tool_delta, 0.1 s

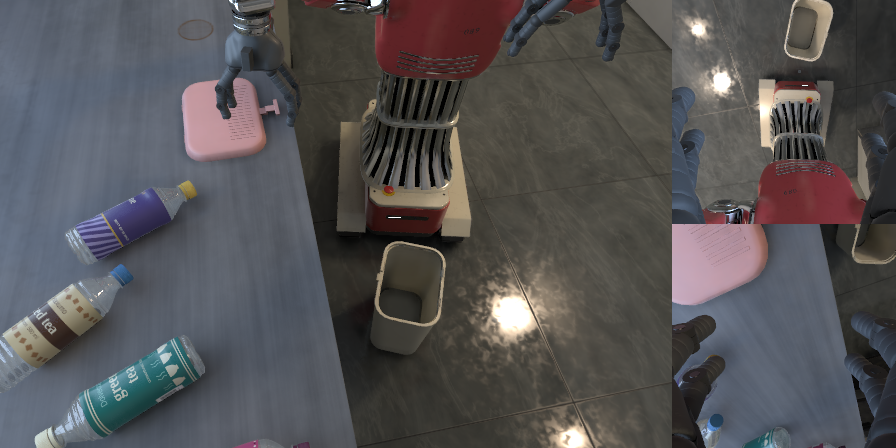R -116 582 640, 0 99 -16, 99 -2 -15, 100, tips 18 -58 147, 18 58 147, -18 58 147, -18 -58 147. L 367 434 646, 0 100 0, -100 0 3, 126, tips 18 74 147, 18 -74 147, -18 -74 147, -18 74 147. Camera 1479, 3 83 56, 100 -3 0

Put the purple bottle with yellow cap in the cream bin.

R460462524508488516496t500498501i500494501m500494501r500506501 L500500500
